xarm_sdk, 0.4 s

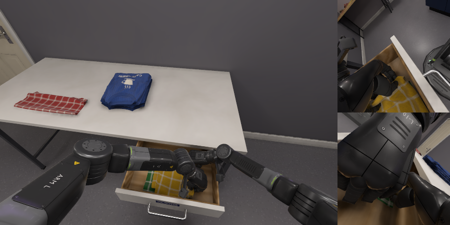R 429 -127 726, 6 20 -98, 27 94 21, 2, tips 16 42 123, 21 59 125, 4 58 125, -12 53 121, -28 55 109. L 323 -126 746, 3 21 -98, 17 96 21, 0, tips 16 -42 122, 21 -58 124, 4 -57 124, -12 -54 121, -28 -56 109. Base. Head -3 45. Camera 73 -6 1486, 71 -4 -70, -5 -100 0
right.set_servo_cartesian([429.3, -127.4, 726.1, 167.7, -0.1, 164.0])
right.set_gripper_position(14)
right.move_thumb(16.2, 42.0, 122.5)
right.move_index(21.2, 58.9, 125.3)
right.move_middle(4.4, 58.3, 124.8)
right.move_ring(-12.3, 53.1, 121.4)
right.move_little(-27.6, 55.2, 109.2)
left.set_servo_cartesian([323.2, -126.2, 745.6, 167.9, -0.2, 170.3])
left.set_gripper_position(2)
left.move_thumb(15.9, -42.0, 121.7)
left.move_index(20.6, -57.6, 124.3)
left.move_middle(4.3, -57.0, 124.5)
left.move_ring(-12.5, -54.1, 121.3)
left.move_little(-27.9, -56.2, 109.2)
base.move(0.0, 0.0, 0.0)
head.move(-2.9, 44.7)

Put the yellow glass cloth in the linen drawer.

right.set_servo_cartesian([429.0, -131.6, 726.1, 168.4, 0.0, 164.0])
right.set_gripper_position(0)
right.move_thumb(17.2, 52.9, 118.4)
right.move_index(20.6, 49.8, 122.2)
right.move_middle(4.5, 53.9, 123.0)
right.move_ring(-12.2, 52.9, 121.4)
right.move_little(-27.4, 56.1, 109.2)
left.set_servo_cartesian([323.3, -127.2, 744.0, 168.2, -0.1, 170.2])
left.set_gripper_position(0)
left.move_thumb(17.0, -50.1, 118.8)
left.move_index(20.6, -50.7, 122.4)
left.move_middle(4.4, -54.7, 123.5)
left.move_ring(-12.5, -53.9, 121.2)
left.move_little(-27.9, -55.2, 109.2)
base.move(0.0, 0.1, 0.0)
